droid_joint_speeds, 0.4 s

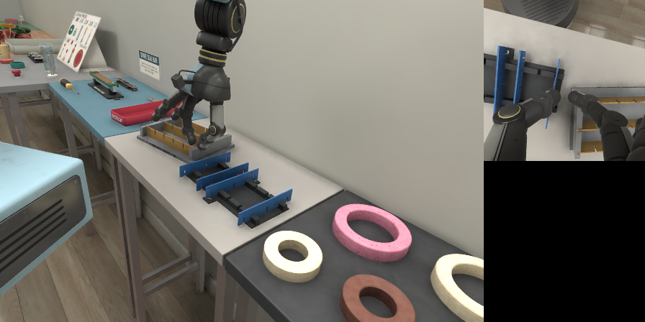R joints 25 30 13 121 -1 37 -76, 560 -93 967, -11 13 -99, 43 90 7, 11, tips 0 -18 176, 30 125 156, 0 16 178, -30 124 157. Torso joints 567. Camera -64 -345 1262, 87 19 -46, 26 -96 8

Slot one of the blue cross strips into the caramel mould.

[0.14, -0.02, 0.01, 0.15, 0.18, -0.27, 0.05, 0.93, 0.000, 0.000, 0.000, 0.000, 0.000, 0.000, 0.000, 0.000, 0.000, 0.000, 0.000, 0.000, 0.000]
